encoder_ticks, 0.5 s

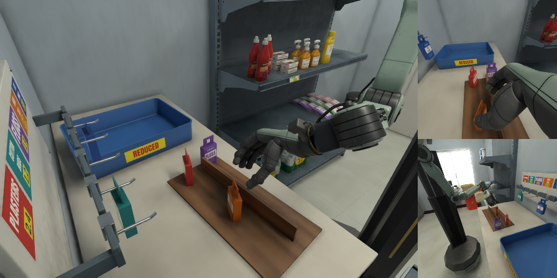R joints -81 12 98 -51 -102 124, 342 468 166, 41 41 -82, 70 -72 -1, 66, tips 19 14 148, 27 98 150, 5 99 150, -16 99 146. Torso joints 784. Camera 178 892 552, 45 -70 -54, -84 -54 -1
1126,2189,3162,1471,883,3455,66,19,14,148,27,98,150,5,99,150,-16,99,146,784

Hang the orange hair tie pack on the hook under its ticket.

1128,2190,3140,1476,892,3471,66,19,13,148,27,99,150,5,99,150,-16,99,146,784
